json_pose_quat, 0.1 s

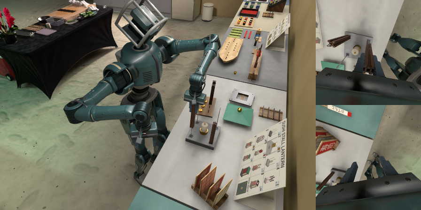R 401 -388 325, -1 0 -100, -70 -71 0, 66. L 418 -7 265, 0 0 -100, -97 -24 0, 22. Base. Camera 843 -791 1086, -50 56 -66, 77 64 -4
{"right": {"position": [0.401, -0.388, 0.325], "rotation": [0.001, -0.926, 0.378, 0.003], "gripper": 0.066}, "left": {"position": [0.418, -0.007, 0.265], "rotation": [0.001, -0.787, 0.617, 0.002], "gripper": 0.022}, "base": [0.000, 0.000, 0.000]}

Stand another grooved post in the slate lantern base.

{"right": {"position": [0.401, -0.388, 0.324]}, "left": {"position": [0.419, -0.007, 0.223], "rotation": [0.001, -0.787, 0.617, 0.001], "gripper": 0.000}}
